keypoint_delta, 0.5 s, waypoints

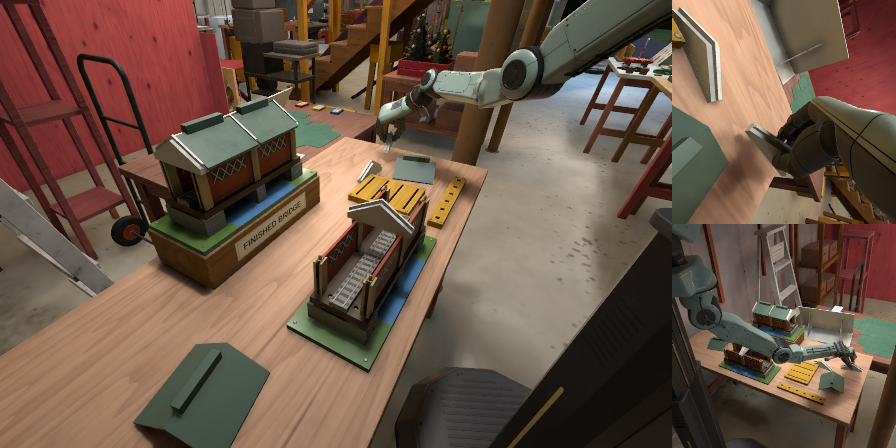R 210 429 1142, 13 89 45, -96 0 27, 13, tips 20 41 149, 31 73 150, 8 72 151, -13 49 71. Base. Camera 508, 1 59 81, 100 -2 0

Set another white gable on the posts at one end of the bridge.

R500495500486501504512501497t501513496i499496498m499492496r500503496 B500500500
